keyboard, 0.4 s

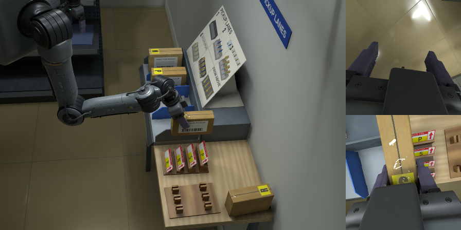R 126 1190 1157, 46 89 5, 13 -1 -99, 49. L -418 1243 1852, 0 100 0, 75 0 -66, 94. Base. Camera 1397, 5 71 70, 100 -7 0

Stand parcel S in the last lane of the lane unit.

R> a46 f4 w78 x10
